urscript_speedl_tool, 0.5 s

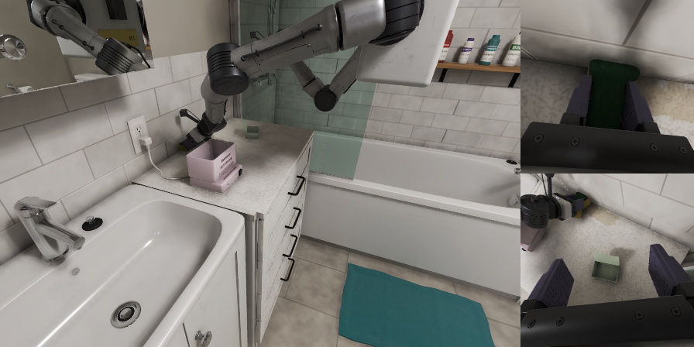R -29 176 1202, -71 65 -28, -30 9 95, 94. L -286 435 964, -68 68 28, 38 0 92, 38. Base. Camera 1306, 1 52 86, 100 -1 0

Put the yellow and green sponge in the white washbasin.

speedl(in_tool([0.000, 0.000, 0.000, 0.00, 0.00, 0.00]), a=5) # right
rq_move(0) # right
speedl(in_tool([0.055, -0.103, -0.125, 0.07, 0.00, -0.08]), a=5) # left
rq_move(160) # left
set_base([0.000, 0.000, 0.000])
